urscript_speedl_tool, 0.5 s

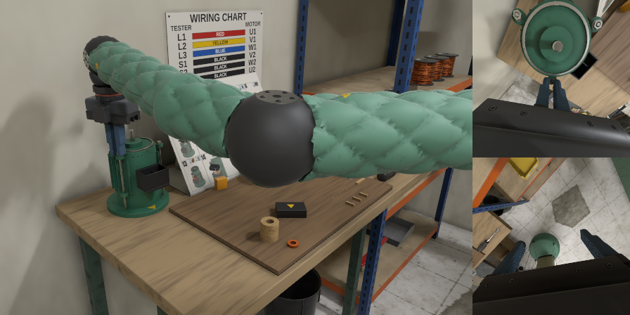R 900 163 1300, 0 100 0, 96 0 29, 110. L -272 322 829, 1 100 0, 93 0 -38, 9. Base. Camera 1296, 0 38 93, 100 0 0

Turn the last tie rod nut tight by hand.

speedl(in_tool([0.001, -0.001, 0.000, 0.00, 0.00, 0.00]), a=5) # right
rq_move(0) # right
speedl(in_tool([0.000, 0.001, 0.001, 0.00, -0.01, -0.43]), a=5) # left
rq_move(199) # left
set_base([0.000, 0.000, 0.000])
